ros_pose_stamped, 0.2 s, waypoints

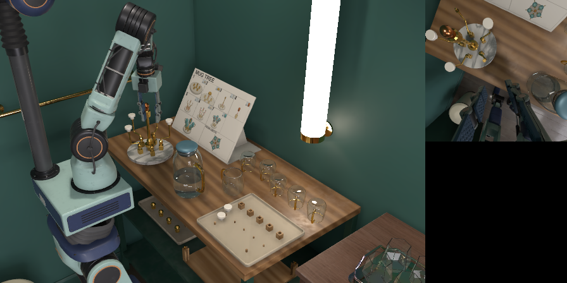R 370 251 1064, 6 8 -100, 66 -75 -2, 42. Base. Camera -392 -1197 1894, 51 70 -51, 80 -59 -2
pose: {position: {x: 0.3705, y: 0.2510, z: 1.0638}, orientation: {x: -0.936, y: -0.350, z: -0.039, w: 0.026}}
gripper: {position: 0.0421}
base: {forward: 0.0000, left: 0.0000, turn_left: 0.000}

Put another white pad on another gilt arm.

pose: {position: {x: 0.3834, y: 0.1857, z: 1.0716}, orientation: {x: -0.921, y: -0.386, z: -0.045, w: 0.034}}
